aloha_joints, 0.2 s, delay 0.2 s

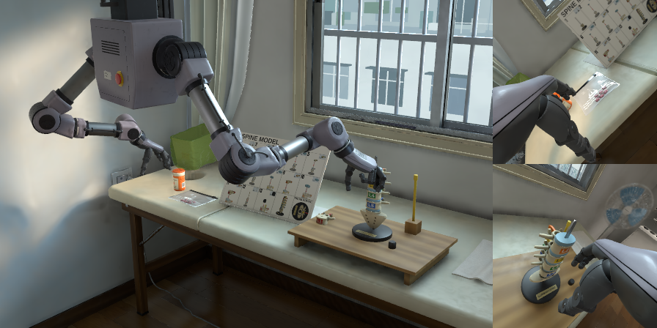R joints -2 41 103 13 -69 58, 480 -524 238, 11 7 -99, 72 -69 3, 71, tips 15 2 125, 24 85 126, 5 91 125, -11 40 66, -27 38 59. L joints -53 13 133 0 -43 13, 199 304 145, 0 0 -100, -100 0 0, 96, tips 15 12 123, 26 -105 124, 5 -106 125, -16 -106 122, -40 -102 103. Torso joints 470. Base. Camera -850 -1684 866, 57 76 -30, 80 -61 -1
[-0.931, 0.231, 2.324, -0.004, -0.748, 0.235, 1.00, 0.015, 0.012, 0.123, 0.026, -0.105, 0.124, 0.005, -0.106, 0.125, -0.016, -0.106, 0.122, -0.040, -0.102, 0.103, -0.043, 0.708, 1.797, 0.234, -1.197, 1.012, 0.74, 0.015, 0.002, 0.125, 0.024, 0.085, 0.126, 0.005, 0.091, 0.125, -0.011, 0.040, 0.066, -0.027, 0.038, 0.059, 0.470, 0.000, 0.000, 0.000]

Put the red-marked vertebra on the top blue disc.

[-0.930, 0.232, 2.324, -0.004, -0.747, 0.236, 1.00, 0.015, 0.012, 0.123, 0.026, -0.105, 0.124, 0.005, -0.106, 0.125, -0.016, -0.106, 0.122, -0.040, -0.102, 0.103, -0.100, 0.384, 1.818, -0.150, -1.215, 1.261, 0.60, 0.015, 0.010, 0.125, 0.024, 0.082, 0.126, 0.005, 0.082, 0.125, -0.012, 0.041, 0.065, -0.027, 0.038, 0.058, 0.470, 0.000, 0.000, 0.000]
